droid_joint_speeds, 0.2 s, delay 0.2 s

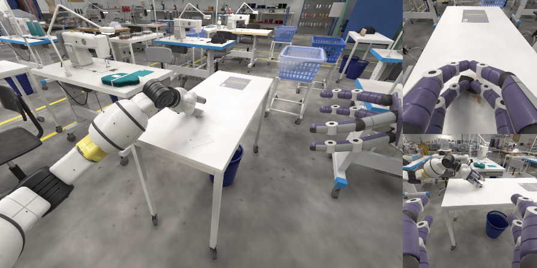R joints 35 55 -5 117 105 -64 63, 695 -317 974, 44 85 -30, 89 -45 4, 202, tips 29 -117 235, 29 116 235, -29 116 235, -29 -116 235. L joints 63 22 -47 87 -144 62 -66, 1048 127 810, 78 -32 -53, -38 -92 0, 0, tips 29 8 235, 29 -10 236, -29 -11 236, -29 14 235. Torso joints 386. Camera 172 9 1265, 80 8 -59, 10 -99 0

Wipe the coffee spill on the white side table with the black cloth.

[-0.01, 0.00, 0.00, 0.00, 0.00, 0.00, 0.00, 0.00, 0.000, 0.000, 0.000, 0.000, 0.000, 0.000, 0.000, 0.000, 0.000, 0.000, 0.000, 0.000, -0.01, -0.14, 0.01, -0.04, -0.12, 0.04, 0.04, 1.00, 0.000, 0.000, 0.000, 0.000, 0.000, 0.000, 0.000, 0.000, 0.000, 0.000, 0.000, 0.000, 0.004]
